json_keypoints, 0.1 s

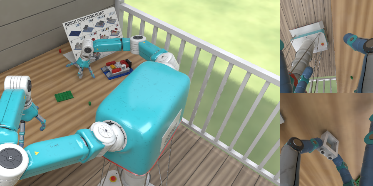R 599 -281 40, 24 8 -97, -34 94 -1, 26, tips 0 -18 123, 88 0 115, 0 22 123, -91 0 113. L 331 331 301, 0 0 -100, 87 49 0, 73, tips 0 43 123, 94 0 111, 0 -43 123, -93 0 111. Base. Camera -287 727 1134, 30 -66 -68, -86 -50 10
{"right": {"points": [569.8, -290.6, 155.7, 606.7, -302.5, 39.8, 590.8, -258.9, 39.5], "thumb": [0.0, -17.8, 122.6], "index": [87.9, 0.0, 115.4], "middle": [0.0, 21.9, 122.6], "ring": [-91.3, 0.0, 112.7]}, "left": {"points": [330.3, 330.7, 420.8, 371.4, 353.3, 300.9, 290.3, 307.8, 300.6], "thumb": [0.0, 43.4, 123.2], "index": [93.8, 0.0, 110.7], "middle": [0.0, -43.0, 123.3], "ring": [-93.1, 0.0, 111.3]}, "base": [0.0, 0.0, 0.000]}

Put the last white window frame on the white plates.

{"right": {"points": [570.1, -292.9, 183.0, 604.5, -295.7, 67.1, 592.6, -267.5, 66.9], "thumb": [0.0, 7.2, 105.6], "index": [86.4, 0.0, 115.9], "middle": [0.0, -14.1, 96.6], "ring": [-85.7, 0.0, 116.8]}, "left": {"points": [330.3, 330.8, 420.8, 371.4, 353.3, 301.0, 290.4, 307.9, 300.7], "thumb": [0.0, 42.8, 122.8], "index": [96.8, 0.0, 107.8], "middle": [0.0, -42.6, 122.6], "ring": [-96.4, 0.0, 108.1]}, "base": [-0.2, 0.0, 0.000]}
